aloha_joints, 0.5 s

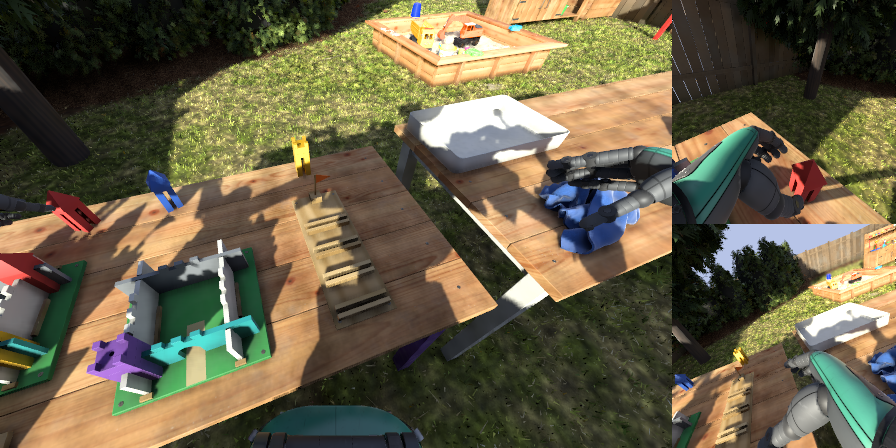R joints -36 57 56 123 110 -55 28, 416 -337 300, 14 81 -57, 98 -18 -1, 96, tips 15 -12 123, 21 106 124, 4 106 125, -13 107 122, -28 104 102. L joints 17 56 8 69 31 -44 81, 554 692 128, 64 -10 -76, -16 -99 0, 62, tips 15 -8 125, 21 -85 126, 5 -86 125, -13 -86 122, -27 -88 109. Torso joints 224. Base. Head 0 41. Camera 147 0 549, 64 0 -77, 0 -100 0
[0.305, 0.976, 0.146, 1.203, 0.540, -0.771, 1.420, 0.65, 0.015, -0.008, 0.125, 0.021, -0.085, 0.126, 0.005, -0.086, 0.125, -0.013, -0.086, 0.122, -0.027, -0.088, 0.109, -0.622, 0.995, 0.977, 2.140, 1.911, -0.965, 0.494, 1.00, 0.015, -0.012, 0.123, 0.021, 0.106, 0.124, 0.004, 0.106, 0.125, -0.013, 0.107, 0.122, -0.028, 0.104, 0.102, 0.224, 0.000, 0.000, 0.000, -0.001, 0.723]

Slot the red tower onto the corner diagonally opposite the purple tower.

[0.328, 0.957, 0.127, 1.170, 0.523, -0.748, 1.415, 0.65, 0.015, -0.008, 0.125, 0.021, -0.085, 0.126, 0.005, -0.086, 0.125, -0.013, -0.086, 0.122, -0.027, -0.088, 0.109, -0.622, 0.995, 0.976, 2.140, 1.911, -0.965, 0.493, 1.00, 0.015, -0.012, 0.123, 0.021, 0.106, 0.124, 0.004, 0.106, 0.125, -0.013, 0.107, 0.122, -0.028, 0.104, 0.102, 0.224, 0.000, 0.000, 0.000, -0.001, 0.723]
